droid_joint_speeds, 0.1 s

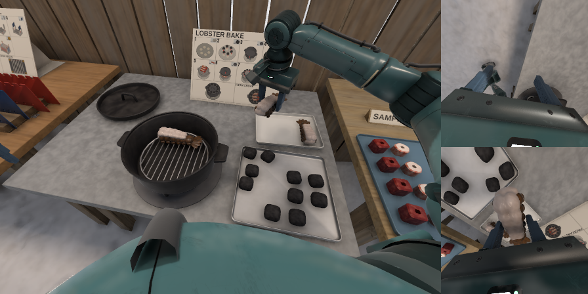R joints 79 46 -71 89 73 -101 -89, 531 -287 186, 8 -12 -99, 79 61 0, 47. L joints 84 76 -76 107 -89 98 -85, 412 387 207, 1 0 -100, 90 -44 1, 88. Torso joints 321. Base. Camera 105 -19 526, 64 -16 -75, -25 -97 0

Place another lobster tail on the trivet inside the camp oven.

[0.26, -0.40, -0.33, 0.17, 0.24, -0.11, 1.35, 0.60, 0.00, 0.00, 0.00, -0.01, 0.00, 0.01, 0.00, 0.20, -0.004, 0.000, 0.000, 0.00]
